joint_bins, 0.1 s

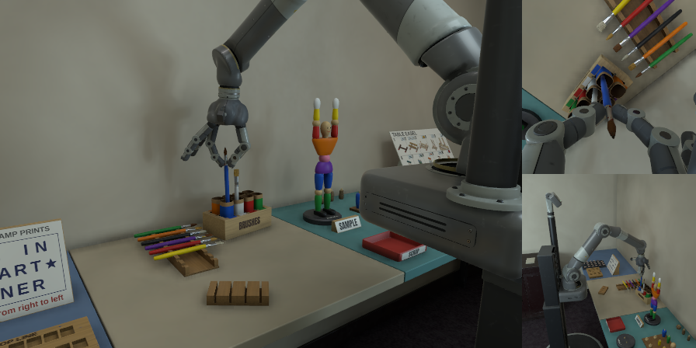R joints -19 35 -1 87 -17 59 -50, 669 197 232, 12 2 -99, 60 79 8, 7, tips 0 -17 176, 30 112 167, 0 13 179, -30 112 167. Torso joints 746. Base. Camera -312 593 403, 87 -45 -20, -46 -89 0

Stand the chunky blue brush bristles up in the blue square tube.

128 133 128 130 130 120 131 0 128 128 128 128 128 127 128 128 128 128 129 127 128 128 128 128
